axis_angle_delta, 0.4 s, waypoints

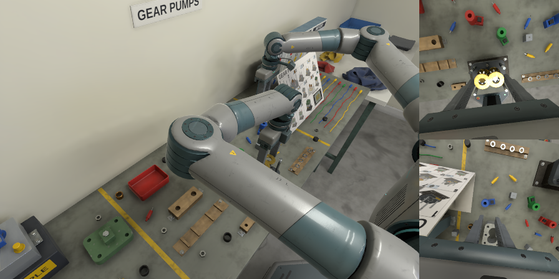R 663 -322 171, 0 0 -100, -3 100 0, 34. L 464 -43 151, 0 0 -100, 0 -100 0, 87. Base. Camera 271 525 777, 45 -57 -69, -76 -65 4

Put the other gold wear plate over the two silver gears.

right position: 0.0 0.0 0.0
left position: -0.1 0.1 -0.3; rotation: -0.61 -0.78 -0.12 0.4; gripper: 7.7
base: 0.0 -0.1 0.0
